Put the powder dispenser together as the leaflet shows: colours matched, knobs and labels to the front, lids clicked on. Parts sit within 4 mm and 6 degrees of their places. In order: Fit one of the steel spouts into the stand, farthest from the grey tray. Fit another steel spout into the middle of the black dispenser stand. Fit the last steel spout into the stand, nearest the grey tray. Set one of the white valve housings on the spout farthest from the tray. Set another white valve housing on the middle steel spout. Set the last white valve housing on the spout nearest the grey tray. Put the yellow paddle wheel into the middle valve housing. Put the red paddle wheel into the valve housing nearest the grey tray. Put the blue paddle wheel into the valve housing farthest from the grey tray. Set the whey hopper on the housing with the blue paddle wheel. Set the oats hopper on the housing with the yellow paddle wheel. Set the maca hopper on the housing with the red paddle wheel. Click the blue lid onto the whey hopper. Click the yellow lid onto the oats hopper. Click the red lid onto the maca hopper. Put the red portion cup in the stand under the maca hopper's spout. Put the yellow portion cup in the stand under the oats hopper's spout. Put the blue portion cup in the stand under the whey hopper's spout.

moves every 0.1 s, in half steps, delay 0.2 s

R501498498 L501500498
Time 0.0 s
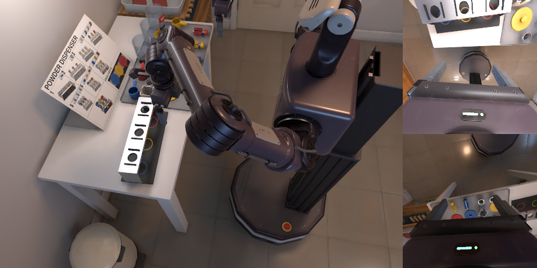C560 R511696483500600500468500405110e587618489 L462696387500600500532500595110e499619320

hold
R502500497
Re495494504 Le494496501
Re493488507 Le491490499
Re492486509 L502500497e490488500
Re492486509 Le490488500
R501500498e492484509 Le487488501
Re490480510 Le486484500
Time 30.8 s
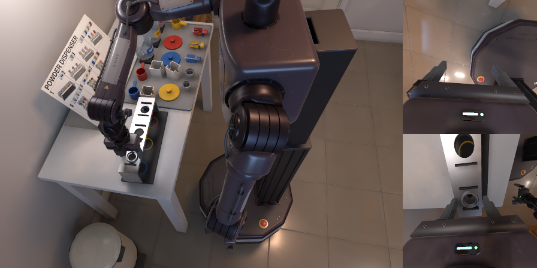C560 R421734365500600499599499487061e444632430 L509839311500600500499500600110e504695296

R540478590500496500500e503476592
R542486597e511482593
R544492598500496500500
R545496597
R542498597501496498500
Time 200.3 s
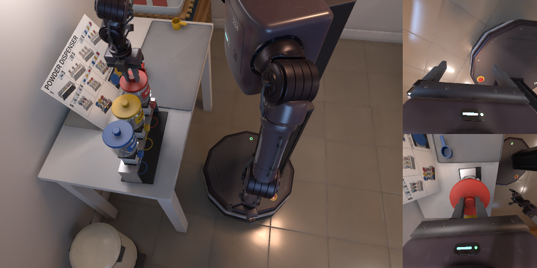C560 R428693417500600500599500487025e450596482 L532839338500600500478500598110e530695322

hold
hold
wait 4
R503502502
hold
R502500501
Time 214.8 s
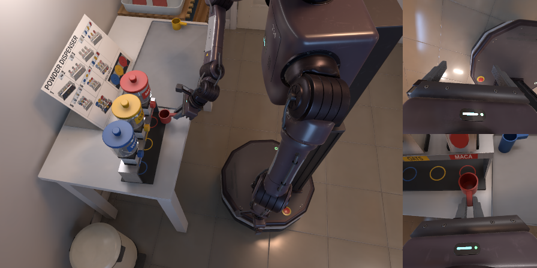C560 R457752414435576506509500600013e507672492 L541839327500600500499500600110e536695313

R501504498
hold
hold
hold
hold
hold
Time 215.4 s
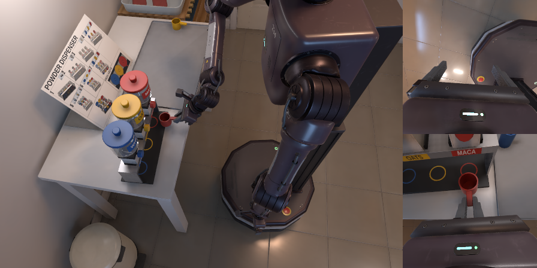C560 R457753413435576509513500599013e507674489 L541839327500600500499500600110e536695313

R502500504
hold
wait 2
R494500501
R486500503499502502500
R472500505
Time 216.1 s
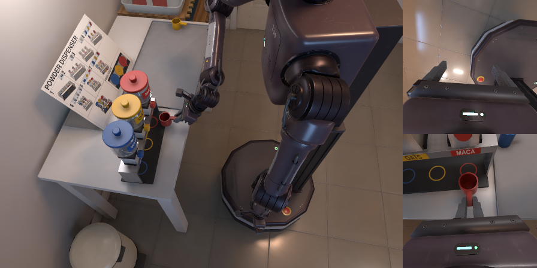C560 R457753413435576508513500599013e507674489 L541839327500600500499500600110e536695313

R459502506
R452502506
R449502507
R457504507
R471506504
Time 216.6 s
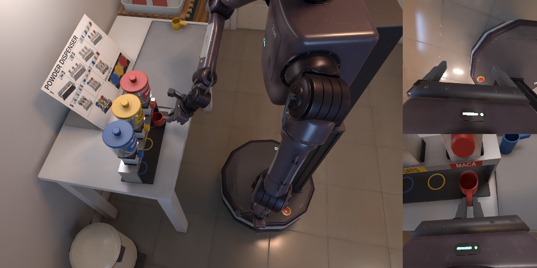C560 R446754415435575509514500599013e508676488 L541839327500600500499500600110e536695313

R483506503
R492506502500502500500
R497504501
hold
hold
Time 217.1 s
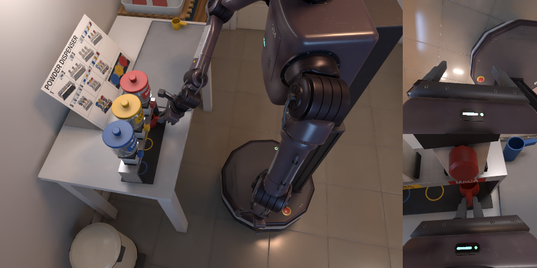C560 R440756415435575509514500599013e508677486 L541839327500600500499500600110e536695313

R502500501500500500518
hold
hold
hold
hold
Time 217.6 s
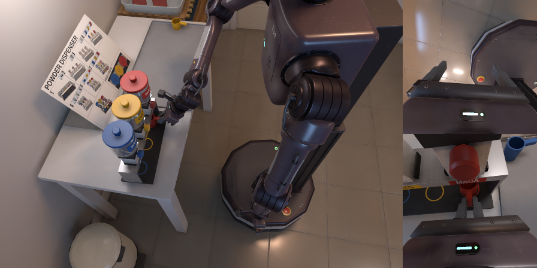C560 R439756415435575509514500599013e508677486 L541839327500600500499500600110e536695313

R502498501
hold
hold
R504496501
R510490500
R520476499
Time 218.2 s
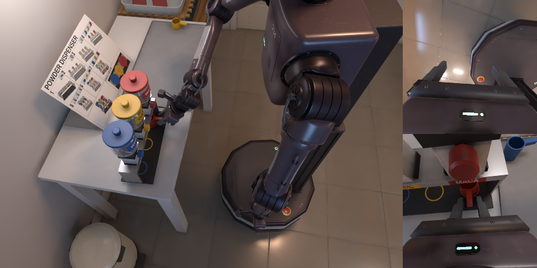C560 R440756415435575509514500599031e508677486 L541839327500600500499500600110e536695313

R530460499
R529456518500502500500
R524466553500504500500
R518480583500504500500
R516492601500504500500
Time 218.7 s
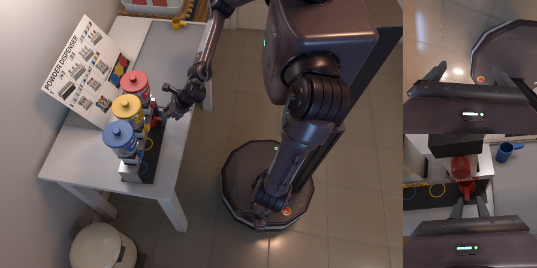C560 R446747420435575510516500599031e511674494 L541839327500600500499500600110e536695313

R517498606500504500500
R520500606500504500500
R518500605500504500500
R518502605500506500500
R518502605
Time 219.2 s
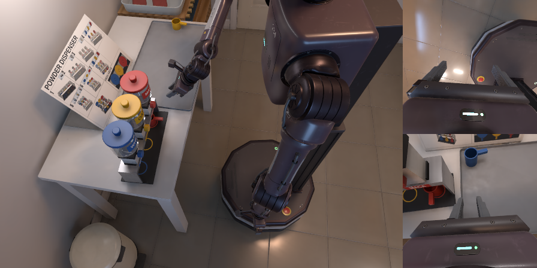C560 R451746449436576513519500598031e523661512 L541839327500600500499500600110e536695313

R519500603500504500500
R520502606500506500500
R518502605
R518500605502504501500
R518500605502506501500
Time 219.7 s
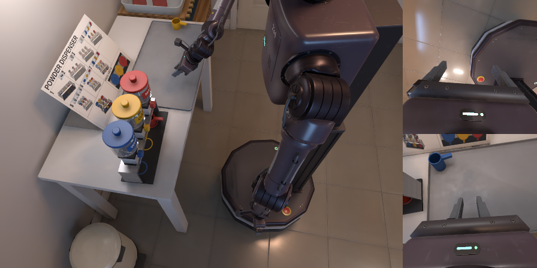C560 R455747479436576515524501597031e536647523 L541839327500600500499500600110e536695313

R518500605500506500500
R518500605500504500500
R519502603500504500500
R519500603500504500500
R516498603500504500500
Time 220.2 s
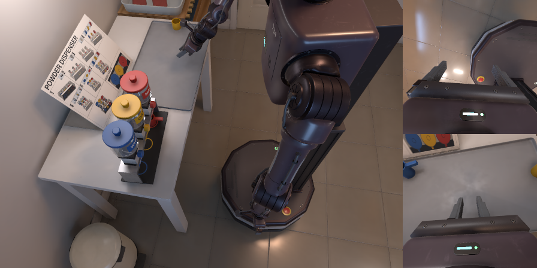C560 R460748509437576518528500596031e545636526 L541839327500600500499500600110e536695313

R516500603500504500500
R519500603500506500500
R519500603502506501500
R517500602503504499500
R518500597501504498500
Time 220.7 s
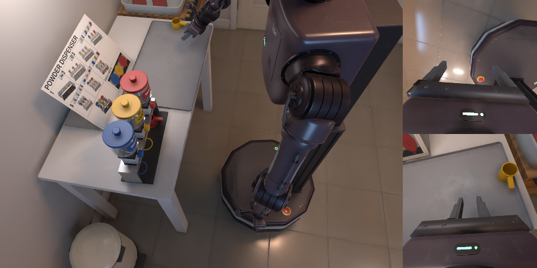C560 R465748538438575521533500594031e549631527 L541839327500600500499500600110e536695313

R515498588500504500500
R513498572500504500500
R511498551
R507498532
R506498516
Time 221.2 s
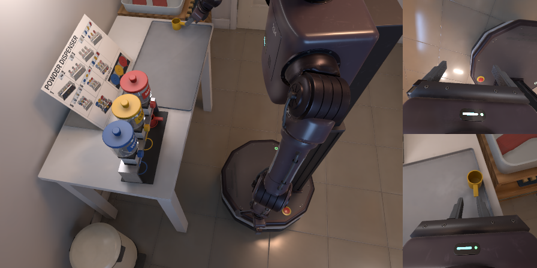C560 R468749561439576523536500593031e548632527 L541839327500600500499500600110e536695313

hold
hold
hold
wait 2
R501496496
hold
